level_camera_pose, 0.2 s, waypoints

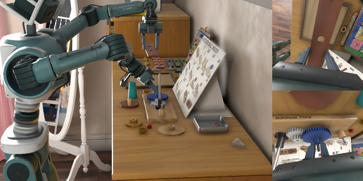R 84 570 1899, 63 76 19, -31 1 95, 17. L 64 429 2179, -1 100 0, 100 1 6, 51. Base. Camera 1660, 0 28 96, 100 1 0
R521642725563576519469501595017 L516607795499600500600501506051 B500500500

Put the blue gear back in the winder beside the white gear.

R521643725562576519469501595038 L516607795500600501600500505041
